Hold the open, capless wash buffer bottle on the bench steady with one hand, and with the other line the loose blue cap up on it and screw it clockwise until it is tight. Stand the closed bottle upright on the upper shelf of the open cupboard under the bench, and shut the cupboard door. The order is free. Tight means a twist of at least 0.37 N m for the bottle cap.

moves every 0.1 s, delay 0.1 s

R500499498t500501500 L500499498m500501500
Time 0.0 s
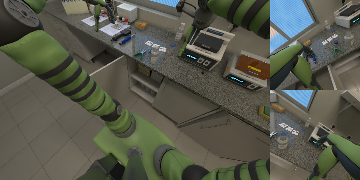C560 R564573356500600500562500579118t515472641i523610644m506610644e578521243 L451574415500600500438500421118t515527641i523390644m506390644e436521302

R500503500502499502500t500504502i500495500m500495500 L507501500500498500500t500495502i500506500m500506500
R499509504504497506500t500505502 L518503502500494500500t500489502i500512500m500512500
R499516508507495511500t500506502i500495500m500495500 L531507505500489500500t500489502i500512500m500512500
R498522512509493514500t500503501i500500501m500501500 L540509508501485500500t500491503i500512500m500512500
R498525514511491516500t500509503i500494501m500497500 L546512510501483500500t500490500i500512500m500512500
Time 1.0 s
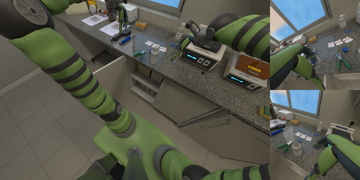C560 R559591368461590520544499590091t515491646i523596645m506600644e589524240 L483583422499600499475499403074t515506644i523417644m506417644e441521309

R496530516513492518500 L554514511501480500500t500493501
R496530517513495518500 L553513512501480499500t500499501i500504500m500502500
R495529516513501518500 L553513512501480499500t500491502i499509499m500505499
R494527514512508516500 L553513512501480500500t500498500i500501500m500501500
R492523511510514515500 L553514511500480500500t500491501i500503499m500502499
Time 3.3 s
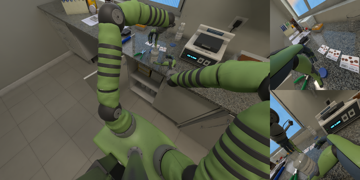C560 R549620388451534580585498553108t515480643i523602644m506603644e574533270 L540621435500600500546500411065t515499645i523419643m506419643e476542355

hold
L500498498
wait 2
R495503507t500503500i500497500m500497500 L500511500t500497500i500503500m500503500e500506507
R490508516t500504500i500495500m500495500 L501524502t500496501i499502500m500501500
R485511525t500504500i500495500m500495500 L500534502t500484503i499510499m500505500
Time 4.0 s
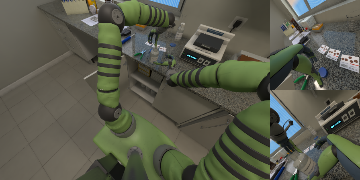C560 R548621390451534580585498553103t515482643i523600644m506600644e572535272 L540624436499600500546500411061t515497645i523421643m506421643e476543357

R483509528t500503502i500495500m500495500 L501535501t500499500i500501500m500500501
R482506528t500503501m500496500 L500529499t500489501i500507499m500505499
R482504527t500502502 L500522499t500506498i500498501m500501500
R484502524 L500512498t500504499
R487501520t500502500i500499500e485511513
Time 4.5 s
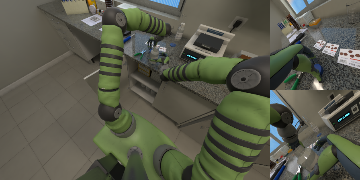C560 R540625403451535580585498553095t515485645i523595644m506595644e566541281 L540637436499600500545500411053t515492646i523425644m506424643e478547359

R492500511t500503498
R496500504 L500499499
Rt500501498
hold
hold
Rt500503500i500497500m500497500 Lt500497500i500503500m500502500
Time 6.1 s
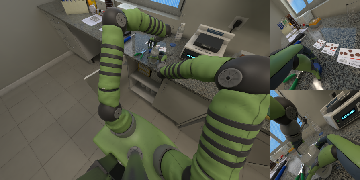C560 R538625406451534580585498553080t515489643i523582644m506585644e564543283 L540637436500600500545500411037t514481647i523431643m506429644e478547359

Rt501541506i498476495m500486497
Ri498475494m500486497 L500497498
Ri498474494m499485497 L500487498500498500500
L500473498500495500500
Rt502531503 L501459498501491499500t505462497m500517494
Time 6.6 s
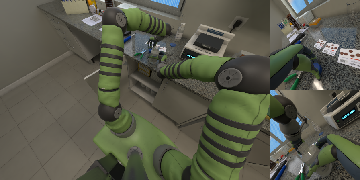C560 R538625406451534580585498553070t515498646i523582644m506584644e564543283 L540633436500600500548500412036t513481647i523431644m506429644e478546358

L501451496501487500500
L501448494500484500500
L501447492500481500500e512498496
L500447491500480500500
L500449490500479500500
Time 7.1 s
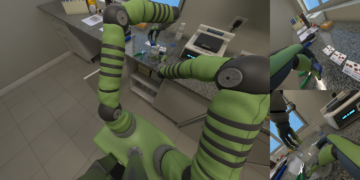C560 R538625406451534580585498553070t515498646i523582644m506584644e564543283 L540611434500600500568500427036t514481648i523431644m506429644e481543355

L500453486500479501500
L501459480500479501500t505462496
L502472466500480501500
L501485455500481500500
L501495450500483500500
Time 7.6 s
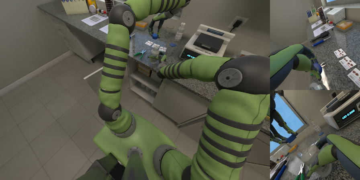C560 R538625406451534580585498553070t515498646i523582644m506584644e563543283 L540595423500600501588500452036t515481647i523431644m506429644e486541351

L501499452499485500500
Rt501530503 L501500460499488501500
L501501469499490501500
L501500481
hold
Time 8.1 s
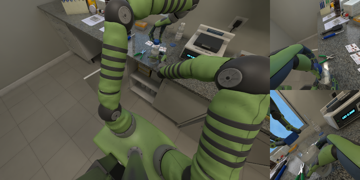C560 R538625406451534580585498553069t515498647i523582644m506584644e564543283 L541595407500600500595500469036t515481647i523431644m506429644e485537346

hold
hold
Rt501528502m500486497
hold
L502503498501500503500
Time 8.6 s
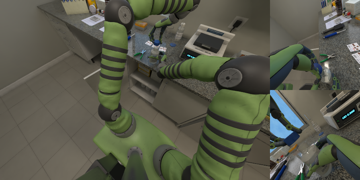C560 R538625406451535580585498553071t515497646i523582644m506584644e564543283 L541595406499600500595500469036t515481647i523431644m506429644e485537346

L507511498503500508500
L509516498504500510500e525508501
L507515499503500509500e523506499
L503511498502500505500e515502497
L501507499e509500497
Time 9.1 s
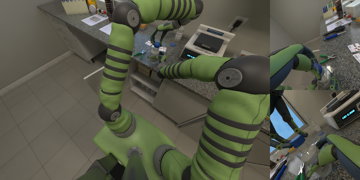C560 R538625406451535580585498553071t515496645i523582644m506584644e563543283 L542601407488599503594512469036t515481647i523431644m506429644e492539346

Rt501529504m500486498 L499504499501500501500
L497502499t505462497
L495501500500500499500
L496502500499500496500
L497503500498500494500
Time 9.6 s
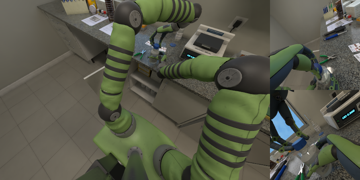C560 R538625406451535580585498553070t515498646i523581644m506583644e563543283 L541603407489599504594511469036t516482647i523432644m506430644e492538345

L498504500498500492500
L498503499498500493500
hold
hold
hold
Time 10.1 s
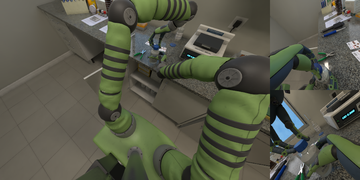C560 R538625406451535580585498553070t515498646i523581644m506583644e564543283 L541605407497600501595503469036t516482647i523431644m506430644e488537345

L500502499500500499500
L500504499499500497500
Rt501526503i497475495 L500505499
L500503498500503499500
L500502497500518500500t503462497i497524492
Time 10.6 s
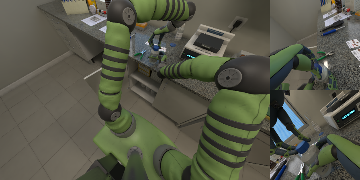C560 R538625406451535580585498553069t515498646i523581644m506583644e564543283 L541606407500600500595500469035t517481647i523432644m505430644e487536345

L500502497500536500500
L499502496500548500500
L499502496500553500500
L498502496500554501500
L498502496500554501500t501462497
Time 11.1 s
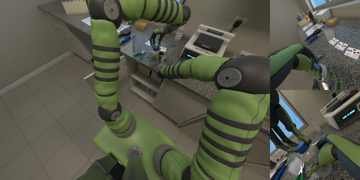C560 R538625407451534580585498553069t515498646i522581644m506583644e564543284 L541606406500600500555499417035t517481647i523433644m505430644e473529338

L498502497501554500500
L498502498501553500500
L497502498501551500500
L497502499500549500500
L497502499500544500500
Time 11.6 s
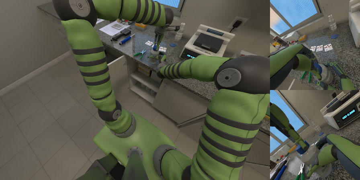C560 R538625407451534580585498553069t515498646i522581644m506583644e564543284 L540606406500600499479499402035t516482647i523433644m505430644e457525329

L497502500500539500500
L498502500501536499500
L498502501501534499500
L498502501501534499500e490506509
L498502501501533500500
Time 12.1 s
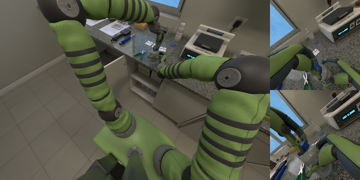C560 R538625407451534580585498553069t515498646i522581644m506583644e564543284 L540606406500600500430500429035t516482647i523433644m505430644e451525329

L498502502500534500500
L499502502500536499500
L499502502500539499500
L499502502500543499500
L499502502500548499500
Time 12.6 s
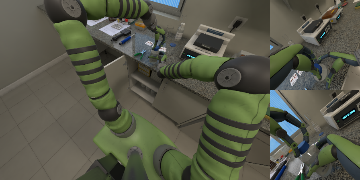C560 R538625407451534580585498553069t515498646i522581645m506583644e564543284 L539606406499600500403499478035t516482647i523433644m505430644e448531338

L500502503500551499500e500534550
L500503503500553499500t501461496i498523492
L501503503500553499500
Rm500487498 L501503502500554500500
L502503502500554500500
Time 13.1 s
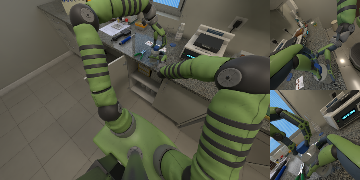C560 R539625407451535580585498553069t515498647i522582645m506583645e564543284 L539606407500600500416500554035t515482647i524433644m506430644e452546359

L502503502500554500500
L503503502500554500500
L503503501500553500500
L503503500499542500500
L503503499499524501500
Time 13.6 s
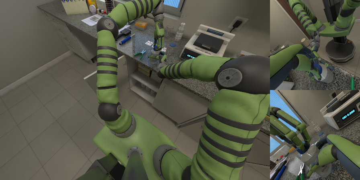C560 R539625407451534580585498553069t515498647i522582645m506583645e564543283 L539606408501600500480500598035t515481647i524433644m506430644e469560371

L502503499
hold
L501503499500501500500
hold
Lt503462497m500517493
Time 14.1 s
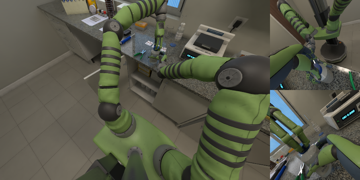C560 R539625407451534580585498553069t515498647i522582645m506583645e564543283 L539607408500600500488500599035t515481647i524433644m506429644e472562372

Lt503464497i496522492m500516493
Lt501483500i498511497m500508497
Lt499500500i501500500m500500501
Lt500501500i500499500m500499500
Lt500501500i500499500m500499500
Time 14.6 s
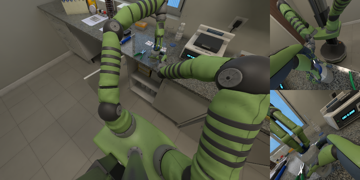C560 R539625407451534580585498553069t515498647i522582645m506583645e564543283 L539607408500600500488500599039t515484647i525431644m506428645e472562372

Lt500501500i499499500m500498499
Ri498476495m500488498 Lt500502500i500497500m500497500
Lt500510499i499493499m500493499
Lt500511499i499493499m500495499
Li499496499m500499499
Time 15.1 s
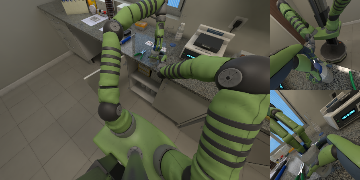C560 R538625406451534580585498553069t515498647i522582645m506583645e564543283 L539608408500600499488501599055t515492646i524424643m506421644e472562372

Lt500502500i499500500m500503500
L500498498500488500500
L499499498501469500500
L497499497501453500500t500499500
L497498497500446500500
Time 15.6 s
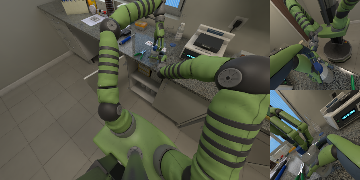C560 R538625406451534580585498553069t515498647i523582645m506584645e564543283 L539608408500600500459499591055t515494646i523424643m506424644e464557369

L498498496500445499500
L499498496500445499500
L499499496500444499500
L500499496500444499500
L500499496501444499500
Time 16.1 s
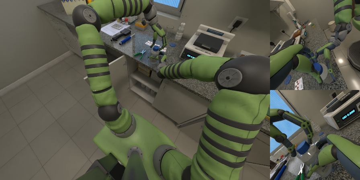C560 R538625406451534580585498553069t515498647i523582645m506584645e564543283 L539608407499600499404500529055t515494646i523424643m506424644e450540352

L501498496501444500500
L501498496501449499500
L501498496501456499500
L501498497501462499500
L502498497501465500500
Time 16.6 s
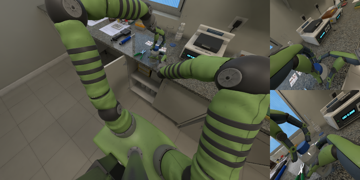C560 R538625406451534580585498553069t514498647i522582645m506584645e564543284 L539608406500600500411500455055t515494646i523424643m506424644e449528333

L502499497500467500500
L502499497500467500500
L501499497500467500500
L502498498501466500500e513495492
L502498498501464500500
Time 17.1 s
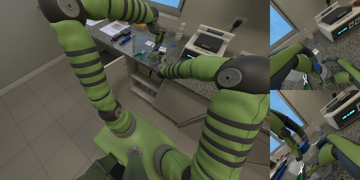C560 R538625406451534580585498553069t515498647i522582645m506584645e564543284 L539608406500600499444499417055t515494646i523424643m506424644e452525328

L503498499501465500500
L502498499501475500500
hold
hold
L500499498500499500500
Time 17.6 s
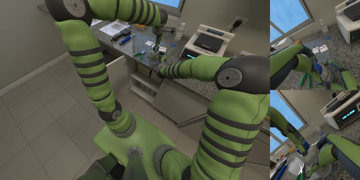C560 R538625406451535580585498553069t514498647i522582645m506584645e564543284 L540607406500600500474500404055t515494646i523424643m506424644e457524328

hold
hold
Lt500497500i500502500m500503500
Lt500495501i500504501m500505500
Rt502527502m500489498 Lm500505500
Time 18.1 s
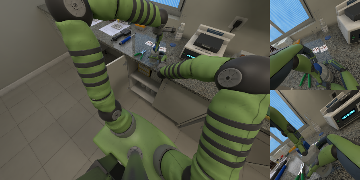C560 R538625406451535580585498553069t515498647i522582645m506584645e564543284 L540607406500600500474500403050t515492646i523426644m506427644e457524328

Lt500495500i500505500m501505500
Li500506500m501505500
Rt502527503 L500499499t500501500i500506500m500500499
Lt500499500i500501499m500501499
Lt500484501i499508497m500506498
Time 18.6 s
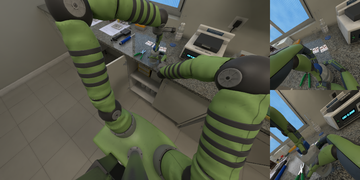C560 R538625406451534580585498553071t514497645i523582645m506584645e564543284 L540607406500600500474500403044t515490646i523431644m506430644e457524328

Lt501467500i498517494m500511497
Lt502457498i497523491m499514495
L500499499500502500500t502460498i497523492
L499500499500512500500t502460497i497525491m500517494
L498500499500524500500
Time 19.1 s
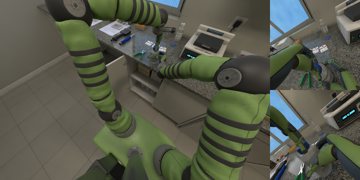C560 R538625407451535580585498553071t515497645i523582645m506584645e563543284 L540607406500600500470500405037t515483647i523432643m505430644e456524327

L497500499500532500500
L498500500500534500500
L498500500500533500500
L498500501500532500500
L498500501500532500500
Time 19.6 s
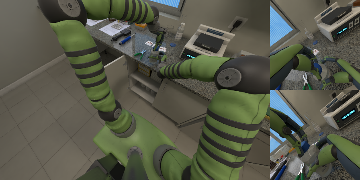C560 R538625407451535580585498553071t515497645i523582645m506584645e564543284 L539607406499600500429499430037t515483647i523432643m506430644e452525328

L499500501500534499500
L499500501500535499500
L499501501500538499500
L499501502500543500500
L499501502500549500500e501525541
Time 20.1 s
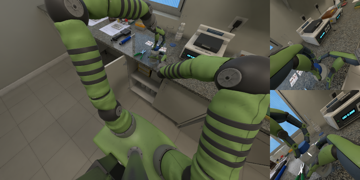C560 R538625407451535580585498553071t515497645i523582645m506584645e564543284 L539607406500600500402500479037t515483647i523432643m506430644e451529336

L499501502500552500500
L500501502499553499500
L500501502499554500500
L501501502499554500500
L501501502500555500500
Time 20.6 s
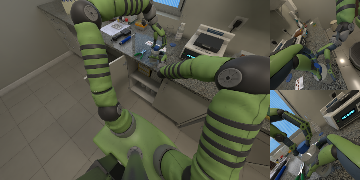C560 R538625407452535580585498552071t516497645i522582645m506584645e564543283 L539607407500600500417500556036t519482647i522432644m505431644e456543356

L501501501499546500500t496462497
L501501500499529501500
L500501498499513501500t491463497m501515495
L499501498500505501500
Lt489463496i499527490
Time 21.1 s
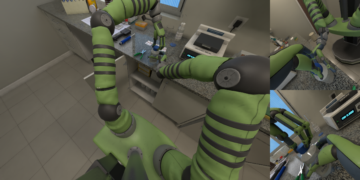C560 R538625406453535581586497551071t516497645i522582645m506584645e563543283 L539607408501600500445500584036t522482647i522431644m504432644e463551364

hold
L500501498t494480500i499515496m501508497
Lt501498501i498501500m500501500
Lt502500500i498499500m500499500
Lt501501500i499498500
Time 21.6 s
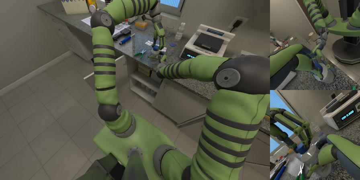C560 R538625406452535581586497552071t515497645i522582645m506584645e563542283 L539607408500600500446500584039t523484647i522429644m504431645e463551364

Lt499501500i500498500m500498500
Lt499502500i500498500m500498500
Lt496509499i501493499m501493499
Lt493511499i501494500m502493499
Lt493509498i501498499m502496499
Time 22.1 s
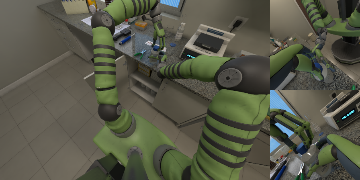C560 R538625406451535580585498553071t515497645i523582645m506584645e564542283 L539607408500600500447500585054t520492647i522423644m505424644e464551364

Lt496503499i501502500m501500500
L500493498
L500480498t499499500
L494468499500499499500
L482461500499496498500
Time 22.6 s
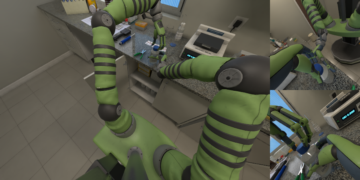C560 R538625406451534580585498553071t515497645i523582645m506584645e564542283 L539602408500600500447500585056t515495646i523424644m506424644e464550363

R498493497 L466465501498492497500
R496481493 L451473502497488497500
R490472483 L441483502497486496500
R482473468501499500500 L436491503497486496500
R474481454 L436499503497487496500
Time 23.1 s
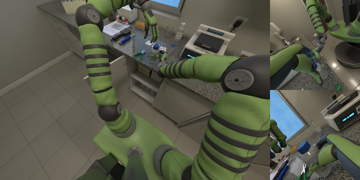C560 R535618401451534580585498553071t515497645i522582645m506584645e563537277 L518591409506600496433507574056t515495646i523424644m506424644e450542354

R470490446500498500500 L437507504497489497500
R468496443500498500500 L438513505498491498500
R467500442500498500500 L438515505498492498500
R471512448e483491487 L438516505498491498500
R479531462500501500500 L438515505498491498500
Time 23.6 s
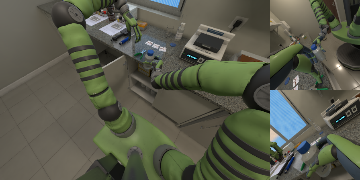C560 R521617377449534579584498555071t515497645i522582645m506584645e558529266 L490596412512599494423513563056t515495646i523424644m506424644e438539346

R488551477500502500500 L438516505498491498500
R495562489500503500500 L439516506498492498500
R499566495500503500500 L438516505498492497500
R501566497500504500500 L438515504498492498500
R501566497500504500500e475548545 L438515504498491498500
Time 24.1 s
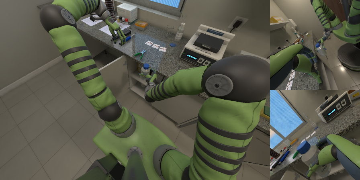C560 R518643372453534581586498551071t515497645i522582645m506584645e549543283 L462604415517598493416518551056t515495646i523424644m506424644e430541343

R501566497500504500500e475552542 L438515504498491498500
R501566498500504500500e476555539 L438515505498491498500
R501566498500504500500 L438516505498492498500
R502565499500505500500 L440517505498492498500
R503565500500506500500 L441521504498492498500
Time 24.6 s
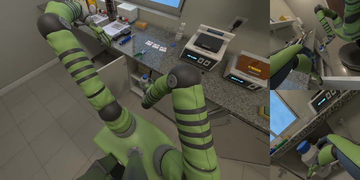C560 R519674371458534584589498546071t515497645i522582645m506584645e539567300 L435612418522597492411523539056t515495646i523424644m506424644e421548346

R504564505500508500500 L451530501498493498500
R507561514500512500500 L467544498499495499500
R510556521500516500500e488561516 L483555495500497499500e482520505
R511550523500517500500e491556512 L493561494
R510542520500515500500e492549508 L496562493500499500500
